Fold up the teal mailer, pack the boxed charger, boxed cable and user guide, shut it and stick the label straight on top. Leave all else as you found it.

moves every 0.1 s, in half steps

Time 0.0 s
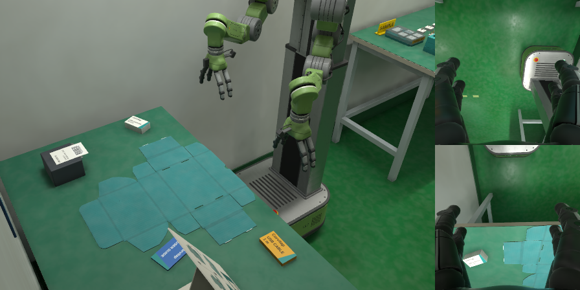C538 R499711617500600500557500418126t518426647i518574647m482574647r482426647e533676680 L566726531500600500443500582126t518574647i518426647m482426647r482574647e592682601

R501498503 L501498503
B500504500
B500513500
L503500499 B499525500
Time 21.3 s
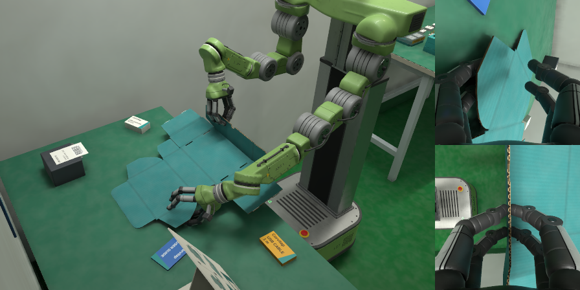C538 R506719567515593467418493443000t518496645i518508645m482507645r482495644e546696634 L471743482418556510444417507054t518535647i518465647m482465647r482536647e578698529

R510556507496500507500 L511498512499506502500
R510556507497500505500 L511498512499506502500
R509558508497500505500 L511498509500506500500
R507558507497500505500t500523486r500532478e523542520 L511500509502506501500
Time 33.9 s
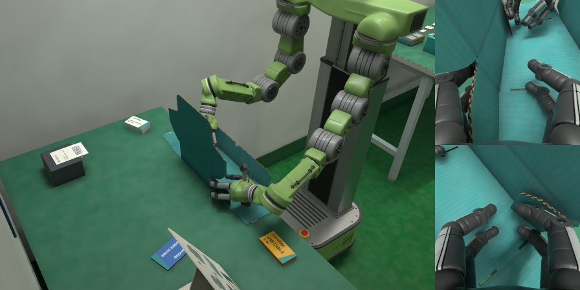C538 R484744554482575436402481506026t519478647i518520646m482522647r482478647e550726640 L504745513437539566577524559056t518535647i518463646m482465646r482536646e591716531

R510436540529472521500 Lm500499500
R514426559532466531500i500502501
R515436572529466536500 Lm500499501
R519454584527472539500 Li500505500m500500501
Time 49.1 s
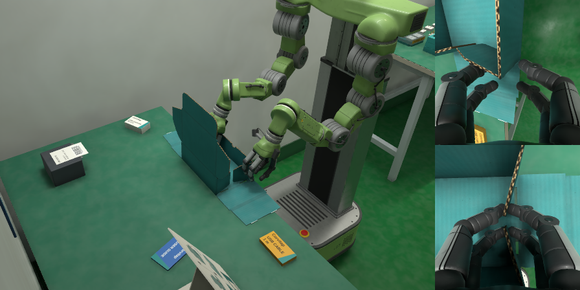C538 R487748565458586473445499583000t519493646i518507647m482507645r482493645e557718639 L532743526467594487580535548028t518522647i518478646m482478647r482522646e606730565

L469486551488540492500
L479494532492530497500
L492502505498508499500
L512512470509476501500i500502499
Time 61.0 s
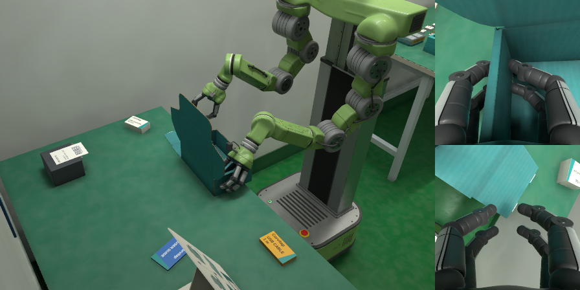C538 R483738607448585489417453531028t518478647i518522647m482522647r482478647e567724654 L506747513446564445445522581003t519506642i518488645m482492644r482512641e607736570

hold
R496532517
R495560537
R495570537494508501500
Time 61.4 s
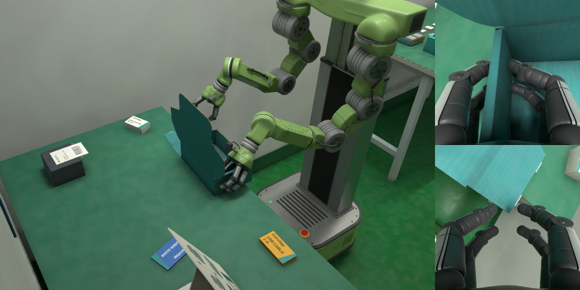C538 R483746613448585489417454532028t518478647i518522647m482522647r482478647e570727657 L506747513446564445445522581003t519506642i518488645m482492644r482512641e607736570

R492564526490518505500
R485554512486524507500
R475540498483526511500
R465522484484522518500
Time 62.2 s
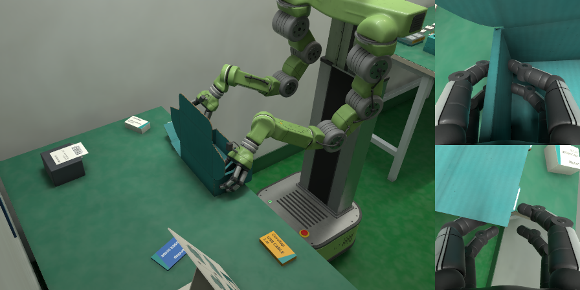C538 R473746611437574476429459558029t518477647i518522647m482522647r482478647e574731660 L506747513445564445445522581003t519506642i518487645m482492644r482512641e607736570

R478424457471484486500
R474430445471482490500
R471440435467478495500t500502500 L506552494496502495500
R473450428466478494500
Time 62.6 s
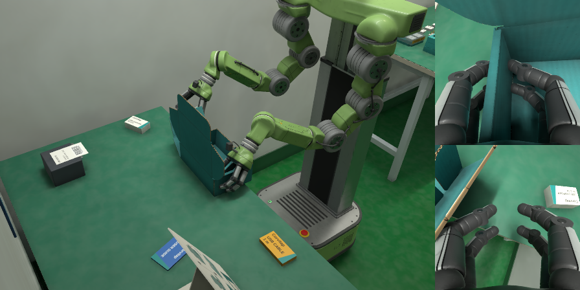C538 R468732599447569451419476554027t518479647i518522647m482522647r482478647e564727655 L506747513446563445445523580003t519506642i518487645m482492644r482511641e607736570

R482458421467480493500
R494462417472486491500
R503470416478494490500
R509478413479498489500
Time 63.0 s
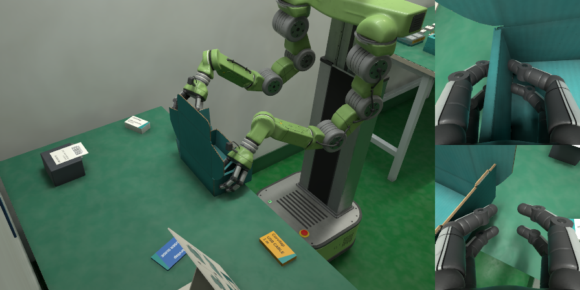C538 R468724581456561434414492550027t518479647i518522647m482522647r482478647e556724651 L506747513446563445445523580003t519506642i518487645m482492644r482511641e607736570

R515488414480500490500t500499500
R521494420487512494500
R526498427495524497500
R529504433498530499500
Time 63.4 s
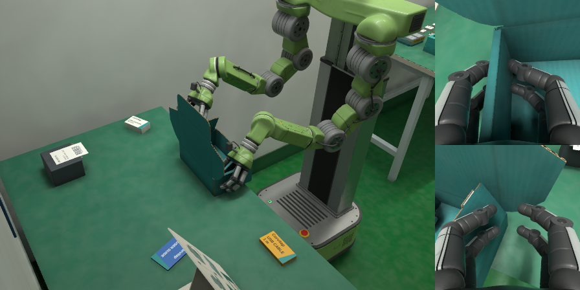C538 R473721566451557434420500560028t518478647i518522647m482522647r482482646e556724647 L506747513446563445445523580003t519506642i518487645m482492644r482512641e607736570

R528508442500536500500r500497500
R521522461500546500500
R513536480502552501500r500494501
R502548497504538498500r500492502
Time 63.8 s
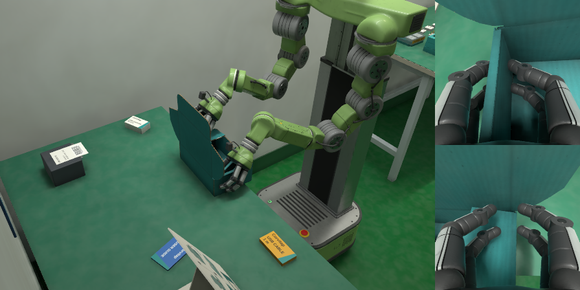C538 R477726560433557453443500582028t518478647i518522647m482522647r482482645e560725643 L506747513446563445445523580003t519506642i518487645m482492644r482512641e607736570

R494554506506518494500
R490560505507506493500r500493502
R489560502508502491500r500495501
R488560500507500493500
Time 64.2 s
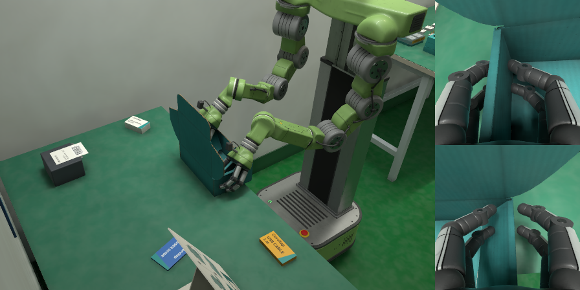C538 R476736562434563458447501585028t518478647i518522647m482522647r482472648e560726643 L506747513446563445445523580003t519506642i518487645m482492644r482512641e607736570

R489558498506500494500r500502500
R489556498505500496500r500505500
R491556499r500506499
R494556498501500498500r500507499
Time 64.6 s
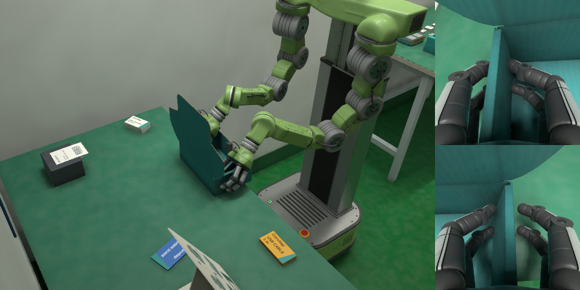C538 R474744561436565459447501585028t518478647i518522647m482522647r482472648e560727643 L506747513446563445445523580003t519506642i518487645m482492644r482512641e607736570

R496566499r500508499
R494568501r500508499
R493566500r500509498
Rr500510498
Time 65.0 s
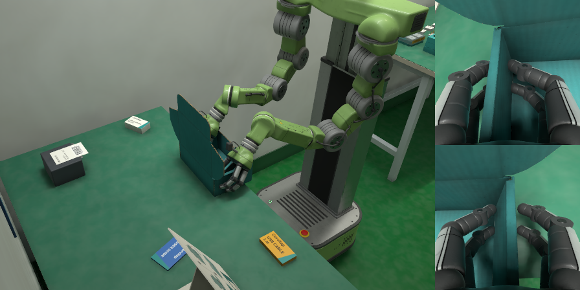C538 R475746561440569460446502584028t518478647i518522647m482522647r482474648e559726642 L506747513446563445445523580003t519506642i518487645m482492644r482512641e606736570

R490560501498502511500r500511498
Rr500511498
Rt500503500i500496500m500496500r500506498
Rt500505500i500494500m500494500r500503499
Rt500505500r500502499
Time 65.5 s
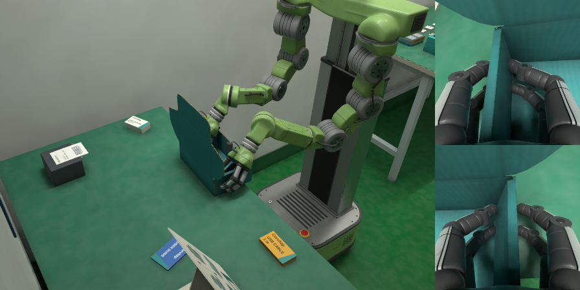C538 R475746561440569460446502584022t518481647i518519647m482519647r482474647e558726642 L506747513446563445445523580003t519506642i518487645m482492644r482512641e606736570

Rt500505500i500494500m500497500
R491560503t500506498i500491497m500491497r500510497
Rt500517493i500476489m500475489r500526491
Rt500526486i500463478m500463478r500540481
Rt500528484i500460475m500460475r500543478
hold
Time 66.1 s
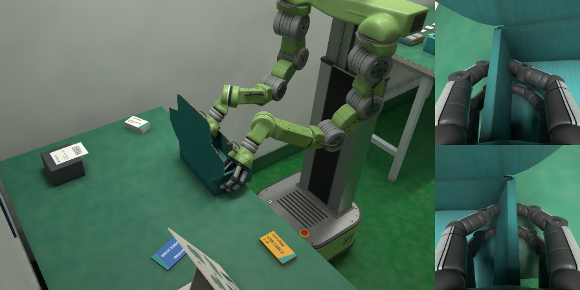C538 R475746561440569459446503584015t518484646i518516647m482517646r482476646e558726642 L506747513446563445445523580003t519506642i518487645m482492644r482512641e606736570

Rr500541478
R491558503501502513500
R491550503506502516500
R491540503510502521500
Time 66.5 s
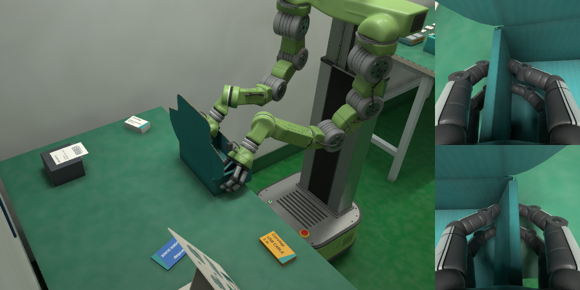C538 R475746561439570462446498584014t519486645i518516646m482515646r482476646e558726641 L506747513446563445445523580003t519506642i518487645m482492644r482512641e606736570

R493532500512502522500
R493522500514502523500
R494520501510500518500
R494522501t499521488m500465477r500535482
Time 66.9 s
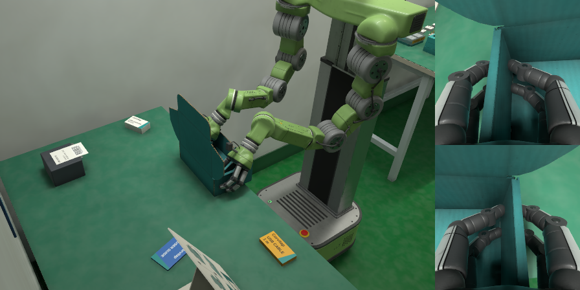C538 R474746561433568470449487585006t519492643i518514646m482511645r482486643e559726639 L506747513446563445445523580003t519506642i518487645m482492644r482512641e607736570

R496536499t499519490r500529485
R498552499
R497554501i500464477r500528484
hold
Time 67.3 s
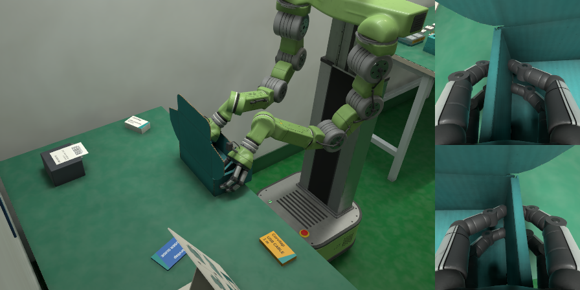C538 R474747562430566472451485586003t518494642i518513645m482510644r482491641e559726639 L506747513446563445445523580003t519506642i518487645m482492644r482512641e607736570

Rt500516491i500465478m500469480r500524486
hold
hold
R498538499491488499500t500511494i500472484m500475486r500517491 L503542492506504502500t499488494i500529484m500525486r500482493
R496528499486488496500t500507497i500476489m500480490r500512495 L501532491513504506500t499492496i500524488m500520489r500487496
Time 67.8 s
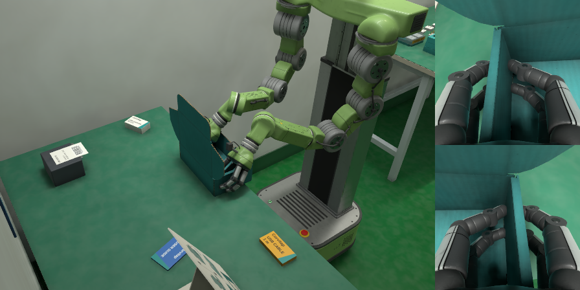C538 R474747561430566472451486586003t519494642i518513645m482510644r482491641e559727639 L506747513445564446445521581003t519506642i518487645m482492644r482511641e607736570

R496518499484488495500t500505498i500480491m500483492r500508497 L499520490517504511500t499494498i500520491m500516492r500491498
R496508499483486494500t500503498i500483492m500485493r500505498 L498510489520508513500t499496498i500517492m500514493r500495499
R494500498481484492500t500502499i500485494m500487495r500503499 L496502488520510513500t499497498i500515493m500513494r500497500
R489492498481482492500t500501499i500486494m500487495r500501499 L493494486522514514500t500497499i500514495m500513495r500499501
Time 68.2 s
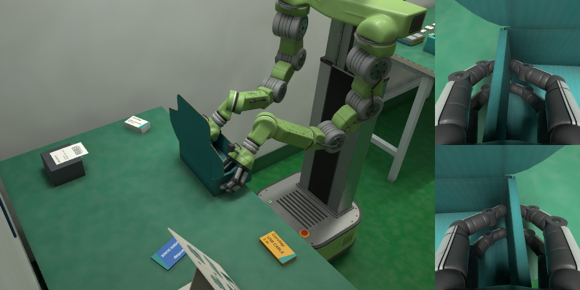C538 R474747561432566470453491588005t518493643i518513645m482513644r482492642e559727640 L506747513443565449441511580004t519508643i518487645m482489645r482509641e607736570

R476490489483480494500t500501500i500487495m500488496r500501500 L481492478520516510500t500497499i500512495m500513495r500500501
R463496483t500501500i500487495r500499500 L474496471513516506500t500498499i500512495m500513495r500502500
R457502479488476492500i500488495m500488496r500499501 L469502468511516505500t500498499i500511495m500513495r500502500
R453504477490476493500t500501500 L465504465
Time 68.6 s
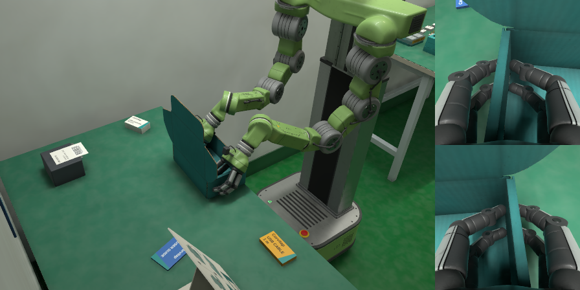C538 R467745556432566467453495588006t518492643i518514645m482515645r482491642e555725635 L499745508442565451439505579005t518509643i518487645m482487645r482510642e602734567

R453506477490476493500m500488496r500499501 L465504465509516504500i500510496m500512496r500502501
R453506477490476493500t500500499i500489496 L465506465509514504500
R453502477 L465504465t500498500
R457502479492476495500 L469502468
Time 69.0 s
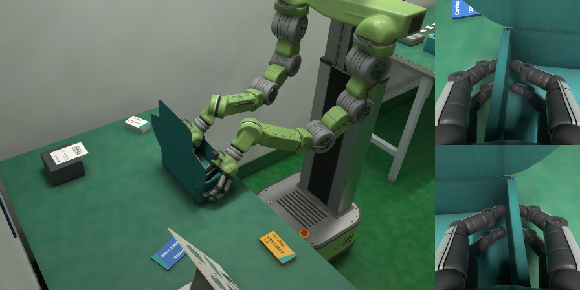C538 R458745549433565466451495587007t518491643i518514646m482515645r482490643e548722629 L490746502442565450437504578006t518509644i518487645m482486646r482512643e593730563

R473502490t500500501m500488496 L484502477509516504500
R490502501t500500501 L499502487
Rr500499500
hold
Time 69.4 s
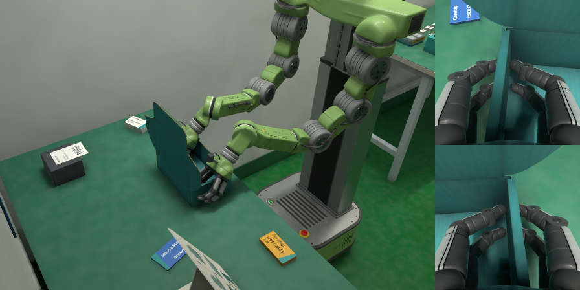C538 R455745547433565465450495586007t518491644i518515646m482515646r482490643e546720627 L487746500442565450437504578006t518509644i518487646m482486646r482512643e591729561

Ri500489496m500489496 Lt500499499i500508497m500510497
R496504507t500493501i500497498m500497498r500493501 L504504493i500503499m500503499
Rt500480503i500513501m500513501r500481504 Lt500501500i500499500m500499500
Rt500472503i500523501m500523501r500474504 Li500499500r500502500
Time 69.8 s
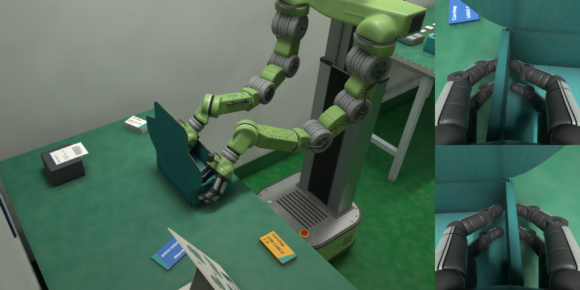C538 R455744547435566462447497585017t518483645i518516646m482516645r482483644e545720627 L487745500442565452438503579008t518509644i518485646m482484647r482512643e591728561

R498510506494488498500t500478501i500524501m500524501r500478502 Lt500503500i500499499m500499499r500503500
R497510508t500488500i500515500m500515500 Lt500503500i500499499m500499499r500503500
Lt500508501i500495499m500496499r500507501
Lt500514502i500488500m500489500r500515503
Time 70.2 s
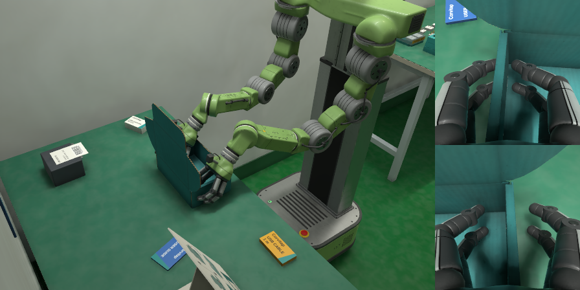C538 R454744547437567460446499584061t518461647i518538647m482538647r482461647e544720628 L487746500441566453439502579016t518513644i518482646m482481646r482516643e591728560

Lt500519502i500481500m500482500r500520503
Lt500520502i500482501m500482501r500522503
Lt500514501m500488500r500514501
Lr500507500
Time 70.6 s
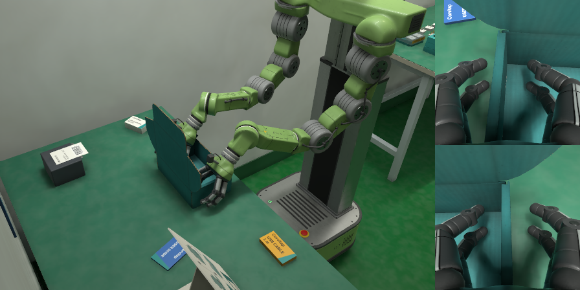C538 R454744547438567459444499583062t518461647i518539647m482539647r482461647e544720628 L487746500440566454440502580054t518534647i518464646m482464647r482537647e591728560

Lr500501500
Lr500499500
R501506503 L507500493
R501488503500498500500 L507482493506508499500
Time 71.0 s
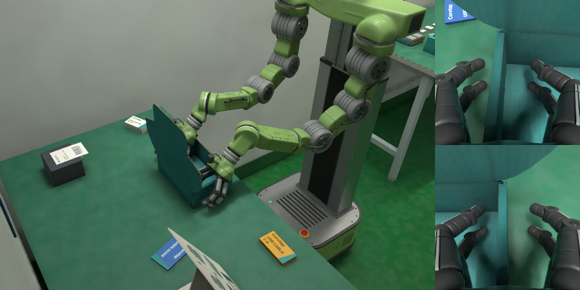C538 R454745547439567459444500583062t518461647i518539647m482539647r482461646e544720628 L488746500440566455441501581062t518539647i518461647m482461646r482539647e591728560

R503466502503498495500 L507460497509506494500
R511446505511498483500e474468478 L511442505515504484500
R518440512519498472500 L516438513523504472500e449442469
R520434510525500461500 L515434517527502463500
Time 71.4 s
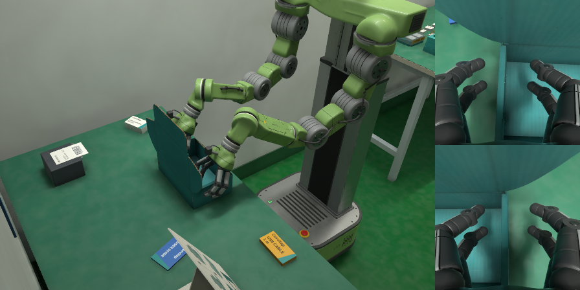C538 R457735549451580465443500582062t518461647i518539647m482539647r482461646e540713624 L490734501450580466443500582062t518539647i518461647m482461646r482539647e585720556

R521440504530500455500 L511440519531500456500
R522448495530500458500 L504448524531500456500
R526460486527500463500 L496462528525500461500
R531478475515500477500 L488480537515500477500
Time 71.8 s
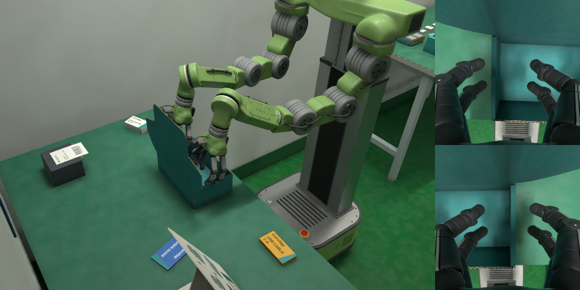C538 R462726547476595483443500582062t518461647i518539647m482539647r482461646e529690613 L490726507476595483443500582062t518539647i518461647m482461646r482539647e570699549

R532494469505500492500 L482494543
R525502480 L488500530
R512498493 L497498512
hold
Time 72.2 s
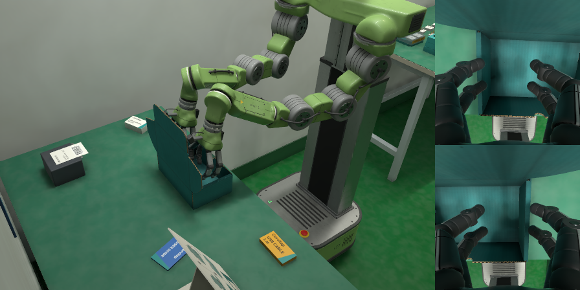C538 R466726543477596484443500582062t518461647i518539647m482539647r482461646e530687609 L488726512477596484443500582062t518539647i518461647m482461646r482539647e568696551

hold
hold
R501498503
R502496504 L503496502
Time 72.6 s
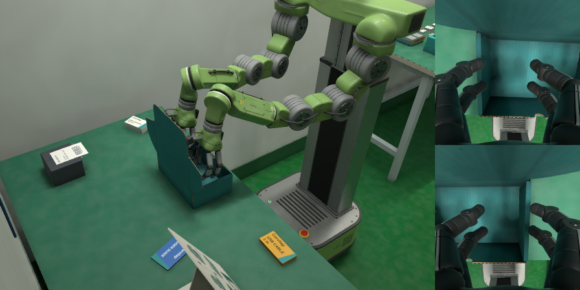C538 R466726543477596484443500582062t518461647i518539647m482539647r482461646e530687609 L488726512477596484443500582062t518539647i518461647m482461646r482539647e568696551

R505494508 L505494503
R505494508 L507494504
R503496507
R502498504
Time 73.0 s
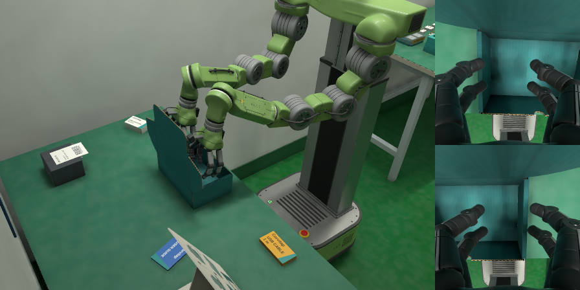C538 R466725544477596484443500582062t518461647i518539647m482539647r482461646e530687610 L489725512477596484443500582062t518539647i518461647m482461646r482539647e568696551

hold
hold
R506512494 L505512496500502500500
R509524489500502500500 L507524490
R508532491 L507532490500502500500
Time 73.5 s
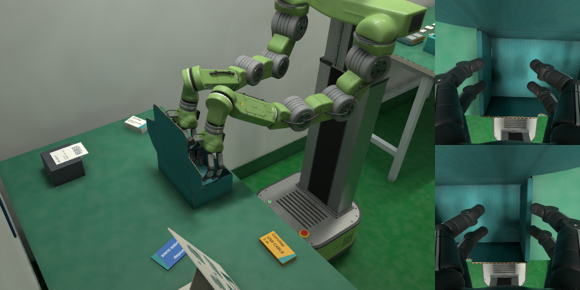C538 R467728543477596484444500583062t518461647i518539647m482539647r482461646e530688609 L489728511477596484443500582062t518539647i518461647m482461646r482539647e569697551

R504534498 L503532495
R503544499 L503542499
R502556501 L501550498m500494502
R503552499m500499503 L502538494m500490503
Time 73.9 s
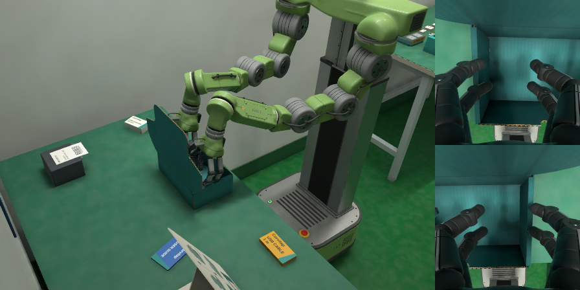C538 R467730543475596485444498583062t518461647i518539647m482539643r482461646e531689609 L489732512477596483444501583060t518539647i518462646m482469645r482539647e569700551

Lm500487503
R504550498m500500506 Lm500485503
Rm500501506 Lm500483502
Rm500501507 Lm500481501
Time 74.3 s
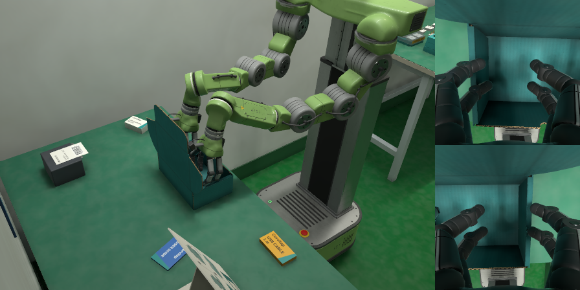C538 R467730543474596486444497583062t518461647i518539647m482538643r482461646e531689608 L489733512478596482444502583061t518539647i518462646m482470647r482539647e569700551

R502546497m500502507 L505522489m500480501
R502530497 L505504489m500479501
R502508497m500503506 L503482488m500477500
R501490498 L504462486m500476500e498484489
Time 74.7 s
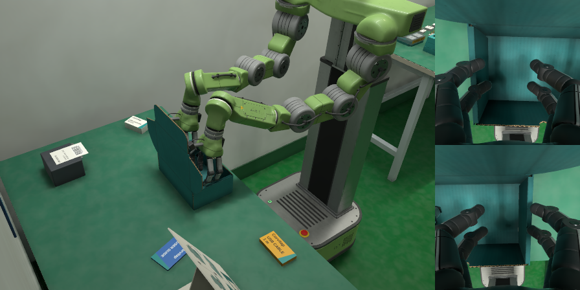C538 R468729543476596487444497583062t518461647i518539647m482538648r482461646e531688608 L489732512478596483444501583061t518539647i518461647m482467647r482539647e568699551

R500474500m500503503 L505452492m500477499e493482488
R502472501m500501500 L506466499m500486499e495488492
Rm500499497 L505480503m500506499e498492496
Rm500498496 Lm500514500e498496496
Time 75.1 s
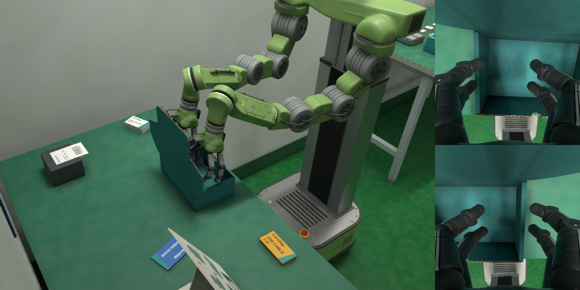C538 R468725542477596485444499583062t518461647i518539647m482540650r482461646e530686609 L489726510477596484444500583062t518539647i518461647m482447647r482539647e568697550

Lm500513500
Lm500508500
hold
R502500501 L502500501
